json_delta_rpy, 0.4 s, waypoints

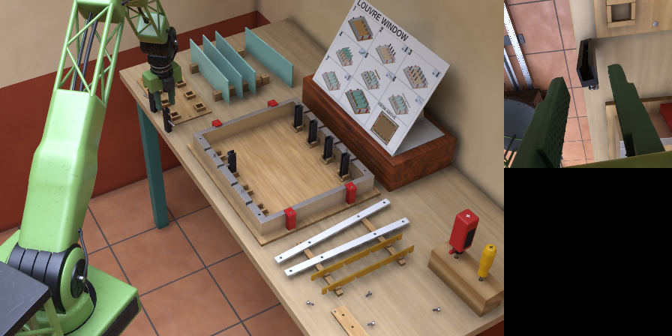R 857 291 88, 0 0 -100, 92 -38 0, 36. Base. Camera -522 -841 1493, 62 37 -69, 51 -86 -1

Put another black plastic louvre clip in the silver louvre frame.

{"arm": {"position": {"x": 0.2, "y": -0.3, "z": -41.2}, "rotation": {"roll": 0.0, "pitch": 0.2, "yaw": 0.3}, "grip": 0.00}}
